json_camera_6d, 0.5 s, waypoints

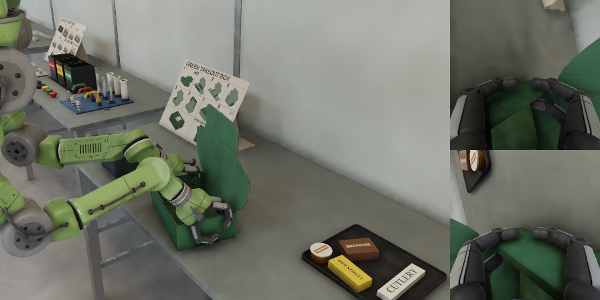R -11 210 1172, 62 61 49, -68 73 -6, 16, tips 19 -15 130, 18 17 131, -18 17 130, -18 -16 131. L -110 100 1364, 50 44 74, 78 -60 -17, 16, tips 19 16 131, 18 -16 131, -18 -11 130, -18 16 130. Base. Camera 1522, 1 -91 -42
{"right": {"position": [-0.011, 0.210, 1.172], "rotation": [0.395, 0.298, -0.869, -0.678, 0.733, -0.056], "gripper": 0.016, "thumb": [0.019, -0.015, 0.130], "index": [0.018, 0.017, 0.131], "middle": [-0.018, 0.017, 0.130], "ring": [-0.018, -0.016, 0.131]}, "left": {"position": [-0.110, 0.100, 1.364], "rotation": [-0.367, -0.669, 0.647, 0.784, -0.597, -0.173], "gripper": 0.016, "thumb": [0.019, 0.016, 0.131], "index": [0.018, -0.016, 0.131], "middle": [-0.018, -0.011, 0.130], "ring": [-0.018, 0.016, 0.130]}, "base": [0.000, 0.000, 0.000]}

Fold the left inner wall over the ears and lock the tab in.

{"right": {"position": [-0.010, 0.217, 1.173], "rotation": [0.398, 0.295, -0.869, -0.662, 0.748, -0.050], "gripper": 0.017, "thumb": [0.019, -0.016, 0.130], "index": [0.018, 0.017, 0.131], "middle": [-0.018, 0.016, 0.130], "ring": [-0.018, -0.016, 0.131]}, "left": {"position": [-0.115, 0.117, 1.383], "rotation": [-0.377, -0.675, 0.635, 0.780, -0.600, -0.175], "gripper": 0.016, "thumb": [0.019, 0.016, 0.131], "index": [0.018, -0.016, 0.131], "middle": [-0.018, -0.032, 0.137], "ring": [-0.018, 0.016, 0.131]}, "base": [0.000, 0.000, 0.000]}
